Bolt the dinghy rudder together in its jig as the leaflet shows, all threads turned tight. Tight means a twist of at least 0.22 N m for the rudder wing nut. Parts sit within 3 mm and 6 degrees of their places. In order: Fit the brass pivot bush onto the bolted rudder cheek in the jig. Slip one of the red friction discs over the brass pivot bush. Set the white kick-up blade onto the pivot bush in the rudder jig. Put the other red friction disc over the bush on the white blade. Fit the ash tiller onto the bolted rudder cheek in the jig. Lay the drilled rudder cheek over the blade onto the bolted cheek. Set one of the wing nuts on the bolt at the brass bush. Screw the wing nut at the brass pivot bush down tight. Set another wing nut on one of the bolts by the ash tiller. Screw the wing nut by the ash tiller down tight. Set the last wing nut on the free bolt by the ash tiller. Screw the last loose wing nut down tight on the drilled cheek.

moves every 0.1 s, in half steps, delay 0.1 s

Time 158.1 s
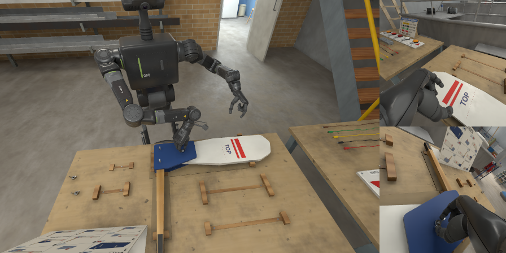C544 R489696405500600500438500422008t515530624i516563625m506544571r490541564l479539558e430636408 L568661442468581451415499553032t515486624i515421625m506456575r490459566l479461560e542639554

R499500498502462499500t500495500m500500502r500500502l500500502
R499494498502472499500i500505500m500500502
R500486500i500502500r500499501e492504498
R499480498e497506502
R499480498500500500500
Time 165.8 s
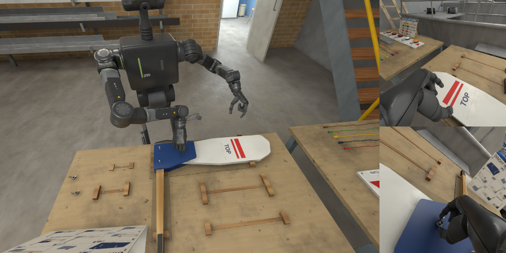C544 R490696405500600500493500400009t505530623i517564626m506544570r490541562l479540556e422626398 L568661442468581451415499553032t515486624i515421625m506456575r490459566l479461560e542639554

R496500500500528500500t510505500i498495498m500500497r499501498l500500498e508536524
R496500500500528500500t510503500i498496498m500500499e509536525
R497498499500500500500i498497499e504500502
Rm500500501r500500501l501500501
Rm500500502
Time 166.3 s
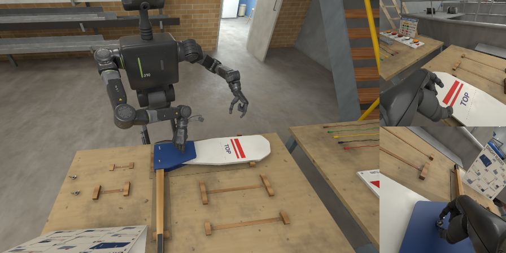C544 R490696405501600499485500401010t505529623i517564626m506544568r490542560l478540555e422629400 L568661442468581451415499553032t515486624i515421625m506456575r490459566l479461560e542639554

hold
hold
R498498501500500500500i499497499r500499501
R498498501500486500500t510502500i499499499m500500501l500500501e489506497
R498496501500472500500t510498501i499502500m500500502r500500502l500500502e477508493
R497490499502464499500t509494501i498506500m500500502r500500502l500499503
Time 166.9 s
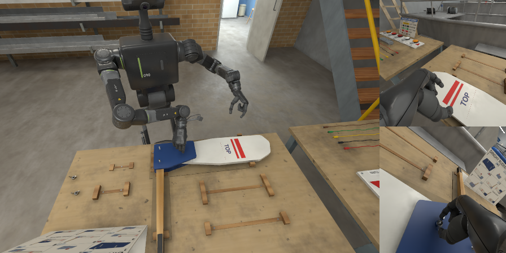C544 R490696405500600499495499400010t508529623i517565626m506544571r490541562l479540557e420630399 L568661442468581451415499553032t515486624i515421625m506456575r490459566l479461560e542639554

R496480498502462499500t507493501i498507500m500500502r500500502
R489460493500466500500t507493501i498507500m500500502r500500502
R474450488500472500500t504496500m500500502r500500502l500500501
R439464474500482500500t501499500i500501500m500500502
R408488463t499501500e405474472
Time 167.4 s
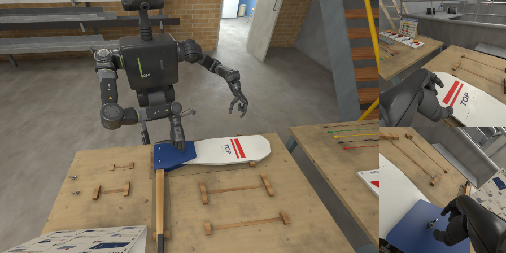C544 R484688403500600500522499403022t516521624i515573626m506544574r490541566l478539559e408623392 L568661442468581451415499553032t515486624i515421625m506456575r490459566l479461560e542639554

R394502455502498499500i500499500e392474478
R393502456e390474486
R393502456e386474495
R393502456500498500500e386472505
R393502456e384470514
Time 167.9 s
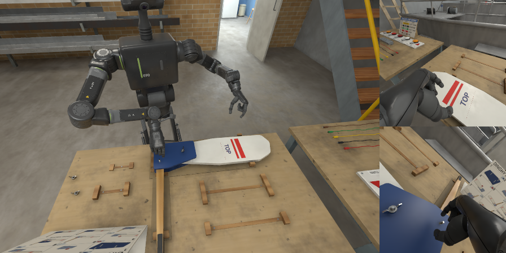C544 R457688392501600500524500403021t515522625i515572626m506543574r490541566l478539559e379616390 L567661442468581451415499553032t515486624i515421625m506456575r490459566l479461560e542639554

R393502456e384470522
R393502456501498502500e390468531
R394500455e397466538
R394502455e397468547
R393502456e400468555
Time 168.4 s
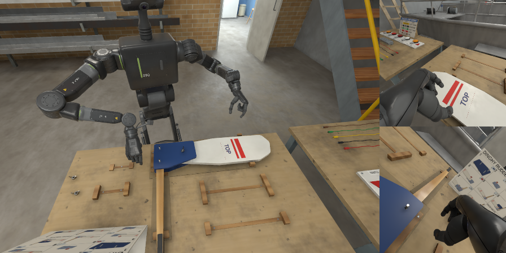C544 R429689380500600500525500403021t515522625i515572626m506543574r490541566l478539559e350608398 L567661442468581451415499553032t515486624i515421625m506456575r490459566l479461560e542639554

R392502454500498500500e408466560
R394502455
R394502455
R393502456
R394500455500498500500
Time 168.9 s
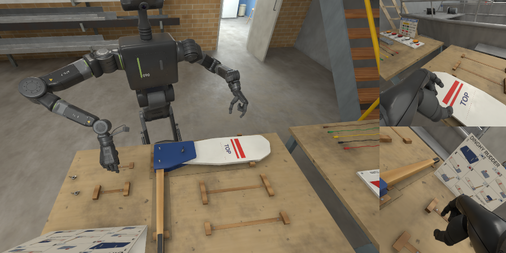C544 R401689369500600500526500403021t515522625i515572626m506543574r490541566l478539559e330601414 L567661442468581451415499553032t515486624i515421625m506456575r490459566l479461560e542639554

R394500455
R395502457
R395504457500498500500
R396508454
R396514454
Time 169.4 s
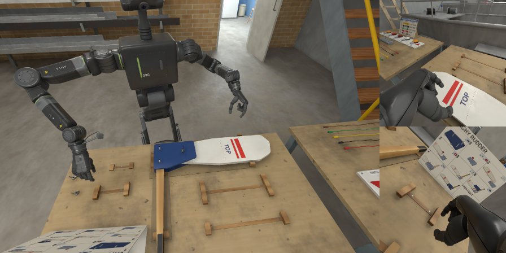C544 R374690358501600500528500404021t515522625i515572626m506543574r490541566l478539559e321598427 L567661442468581451415499553032t515486624i515421625m506456575r490459566l479461560e542639554

R406530459
R417542465
R435548472
R453540477499500503500
R475524487
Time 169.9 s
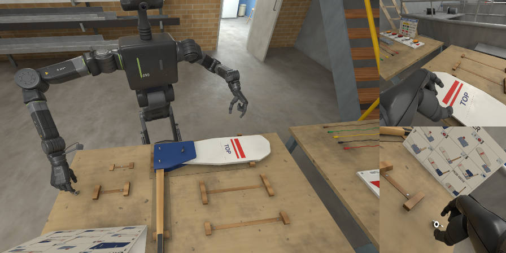C544 R354700350501600500528500404021t515522625i515572626m506543574r490541566l478539559e322599424 L567661442468581451415499553032t515486624i515421625m506456575r490459566l479461560e542639554

R491508496
hold
R502498499500500500500
hold
R501500497
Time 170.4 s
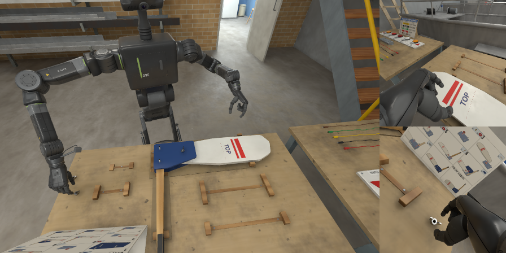C544 R353701349500600500528500404021t515522625i515572626m506543574r490541566l478539559e323599423 L567661442468581451415499553032t515486624i515421625m506456575r490459566l479461560e542639554

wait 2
R502498499
hold
R504500500
R504500500
hold
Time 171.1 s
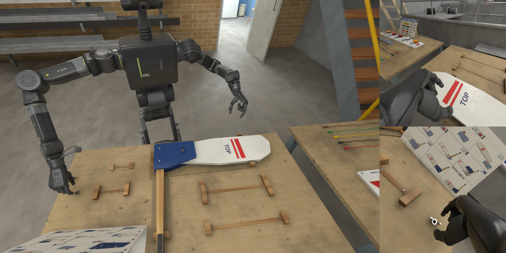C544 R354702349500600500528500404021t515522625i515572626m506543574r490541566l478539559e323600423 L567661442468581451415499553032t515486624i515421625m506456575r490459566l479461560e542639554

hold
R505520492500498500500
R506540487
R505546490
R504536495
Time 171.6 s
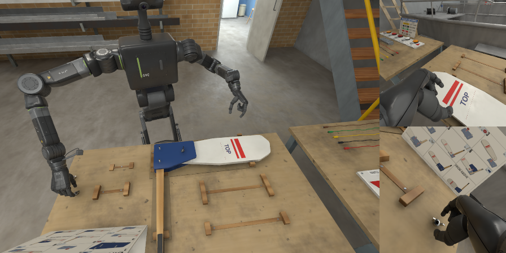C544 R354708348500600500529500404021t515522625i515572626m506543574r490541566l478539559e326603419 L567661442468581451415499553032t515486624i515421625m506456575r490459566l479461560e542639554

R502520499
hold
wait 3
R502500499
Rt500506500i500494500
hold
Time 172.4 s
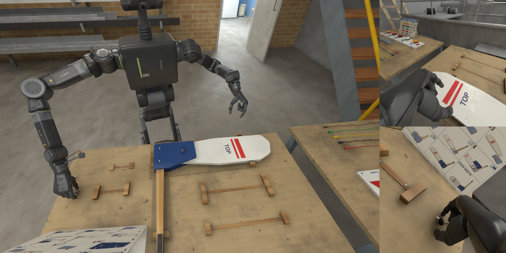C544 R354711348500600500529500404020t515522625i515572626m506543574r490541566l478539559e327606419 L567661442468581451415499553032t515486624i515421625m506456575r490459566l479461560e542639554

Rt500506500i500493500
Rt500505500i500493500
Rt500505500i501493500
Rt500505500i501493500
Rt500505500i501492500
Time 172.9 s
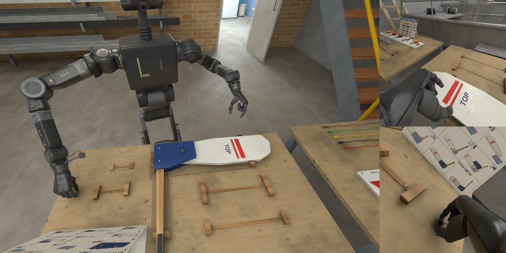C544 R355710348500600500529500404007t515531625i515563626m506544574r490541566l478539559e327606419 L567661442468581451415499553032t515486624i515421625m506456575r490459566l479461560e542639554

Rt500504499i501494498
Rt500506498i501492497m500500497r500500497l501500498
hold
Rt500505498i500495498m500500497r500500497l501500497
Rm500500497r500500497
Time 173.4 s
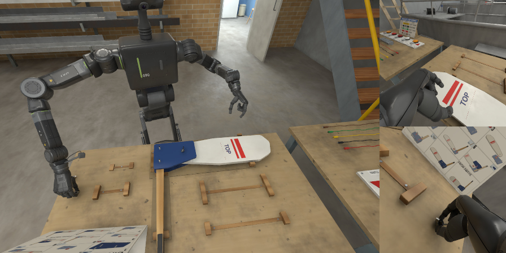C544 R355711348500600500529500404006t515531625i516560626m507544572r490541563l479539558e327606419 L567661442468581451415499553032t515486624i515421625m506456575r490459566l479461560e542639554

Rm500500497l500501498
Ri501496499
hold
hold
R502486499
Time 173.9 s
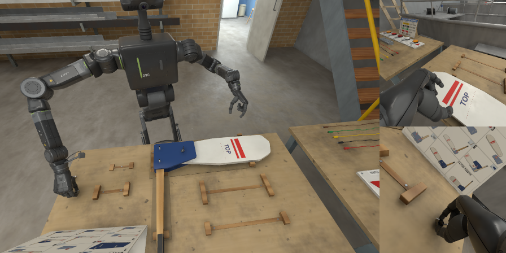C544 R354711348500600500529500404006t515531624i516561626m507544569r490541561l479540555e327606419 L567661442468581451415499553032t515486624i515421625m506456575r490459566l479461560e542639554

R504464500
R519442504500498500500
R544428515
R566426523500498500500
R579428529500498500500
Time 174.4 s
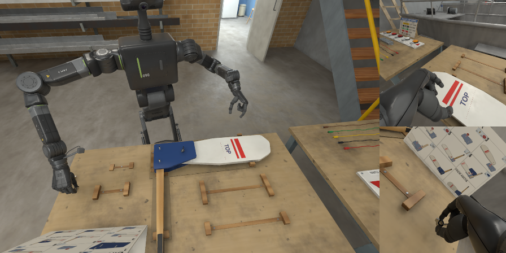C544 R360698350500600500530500405006t515531624i516561626m507544569r490541561l479540555e322599425 L567661442468581451415499553032t515486624i515421625m506456575r490459566l479461560e542639554

R587442531500496500500
R597458534t502505499
R601476538503496501500t502506499i500495499m500500499r500501499
R604490539503496501500i500494498l500500499
R606498538500496500500m500500498e529510456
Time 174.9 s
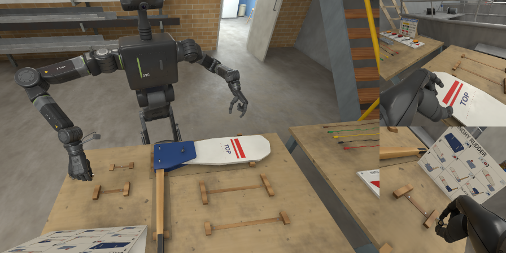C544 R384687359500600500533500405006t516531624i516561626m507544568r490541561l479540555e323599423 L567661442468581451415499553032t515486624i515421625m506456575r490459566l479461560e542639554

R604500539500496500500t500506498r500500499e537510449
R604498539500496500500
R605500541502496499500t500506499i501495499
R604500539502496499500t500505499i501496499
R603500537500496500500i501495499m500500501
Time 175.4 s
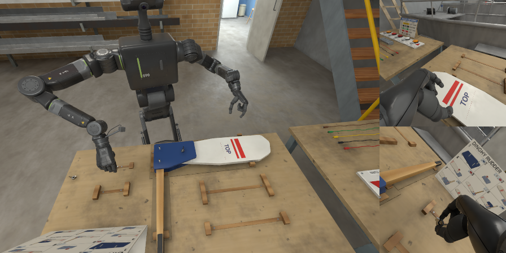C544 R411687370500600500536500407006t516531624i516561626m507544567r490541560l478540554e334604410 L567661442468581451415499553032t515486624i515421625m506456575r490459566l479461560e542639554

R604500539500496500500e575528442
R604500539500496500500e583528444
R604500539500496500500r500500501e589528447
R603500540e594530454
R597500539500496500500e593528461
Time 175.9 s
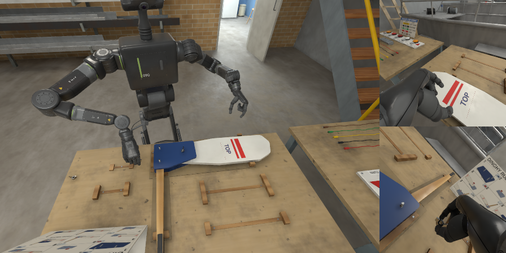C544 R437687380500600500539500408006t516531624i516561626m507544568r490541560l478540554e356612396 L567661442468581451415499553032t515486624i515421625m506456575r490459566l479461560e542639554

R589500534e587524469
R571504527500498500500e573522481
R552508519e555520490
R531510512e536514494
R512506504
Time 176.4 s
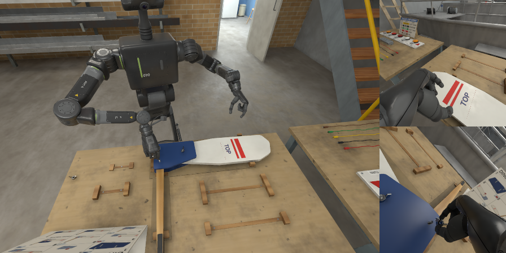C544 R457688388500600500540500408006t516531624i516561626m507544568r490541560l478540554e373617391 L568661442468581451415499553032t515486624i515421625m506456575r490459566l479461560e542639554

hold
hold
hold
hold
hold
R496500498
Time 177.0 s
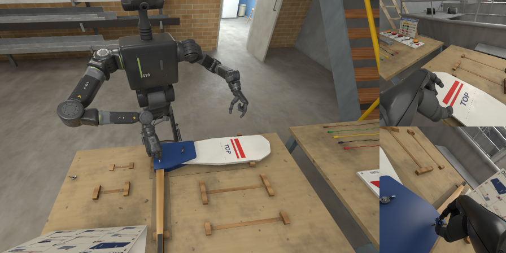C544 R457689388500600500540500408006t516531624i516561626m507544568r490541560l478540554e374618391 L567661442468581451415499553032t515486624i515421625m506456575r490459566l479461560e542639554

hold
hold
hold
R499500498
R501502497
R501506497
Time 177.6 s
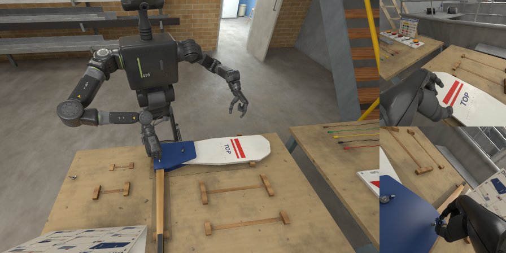C544 R457689388500600500540500408006t516531624i516561626m507544568r490541560l478540554e374618391 L567661442468581451415499553032t515486624i515421625m506456575r490459566l479461560e542639554

R501510497
R499510498
R499510498
R499510498
R497512499
